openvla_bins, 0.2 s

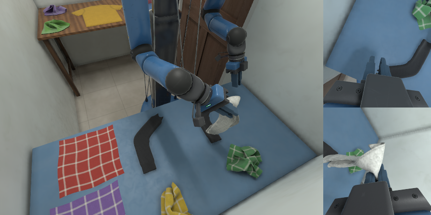R 233 16 527, 83 40 38, 53 -41 -74, 10. L 373 -120 789, 25 81 53, -78 49 -39, 14. Base. Camera 1444, 2 -61 -79

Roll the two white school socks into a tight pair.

128 128 128 128 128 128 25 127 128 128 128 126 128 39 128 128 128
